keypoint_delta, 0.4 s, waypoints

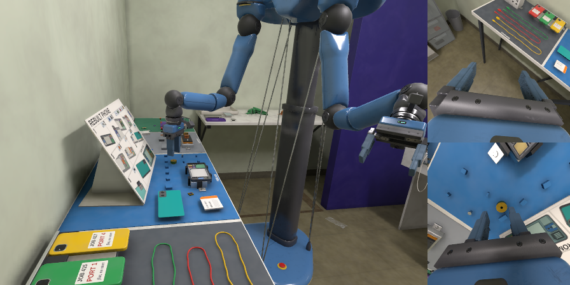R -154 384 1098, 0 100 1, -37 1 -93, 44. L 422 216 601, -54 64 -54, -71 0 70, 94. Base. Camera 438, 1 29 96, 100 -4 0

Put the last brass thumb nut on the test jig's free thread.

R500503494497501499502500497 L500500500 B500500500
